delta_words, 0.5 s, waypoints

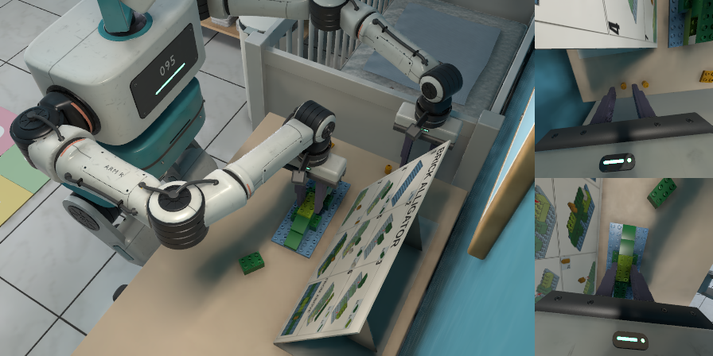R 58 915 628, 0 100 0, -87 0 49, 31. L 305 920 724, 0 100 0, -87 0 49, 38. Base. Camera 977, -3 79 61, 100 4 0

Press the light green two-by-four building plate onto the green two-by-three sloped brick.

R down 11 tipaway 0 close 10 L right 1 down 18 B500500500
